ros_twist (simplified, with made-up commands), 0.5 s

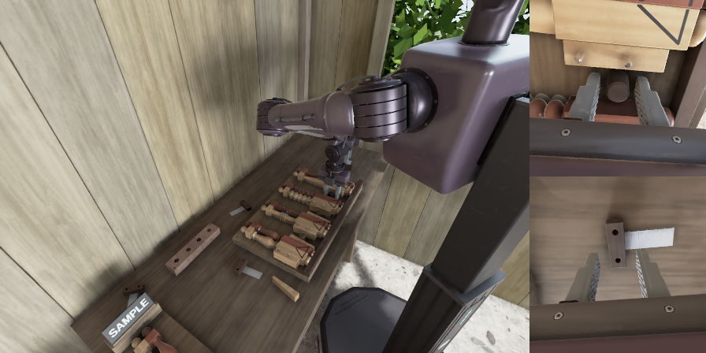R 541 -177 861, 1 0 -100, 58 -81 0, 38. L 369 48 848, 0 0 -100, -86 -51 0, 36. Base. Camera -259 608 1546, 74 -32 -59, -43 -90 -6

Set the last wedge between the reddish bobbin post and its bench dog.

right_twist: {linear: {x: 0.000, y: 0.000, z: 0.000}, angular: {x: 0.00, y: 0.00, z: 0.00}}
right_gripper: {position: 0.038}
left_twist: {linear: {x: -0.024, y: 0.036, z: 0.090}, angular: {x: 0.00, y: 0.00, z: -0.02}}
left_gripper: {position: 0.036}
cmd_vel: {linear: {x: 0.000, y: 0.000}, angular: {z: 0.000}}
